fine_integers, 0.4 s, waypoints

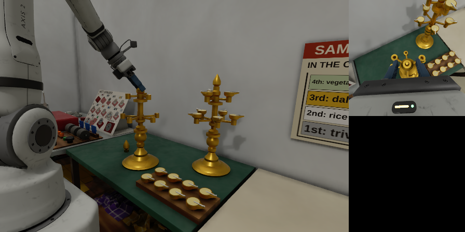R 502 139 328, 57 -29 -77, -46 -89 0, 48. Camera -26 -438 369, 78 59 -20, 61 -79 3
50245,13881,32769,27317,-6603,9877,4763

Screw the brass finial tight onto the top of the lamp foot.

51406,14355,35365,28741,-4476,9202,4763
